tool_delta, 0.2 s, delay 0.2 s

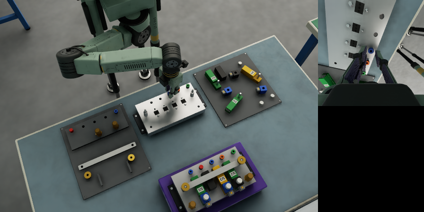R 24 1081 607, 0 100 0, -66 0 75, 23. Base. Camera 1149, -2 90 44, 100 2 0

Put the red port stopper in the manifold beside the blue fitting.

R550519478500500500505 B500500500
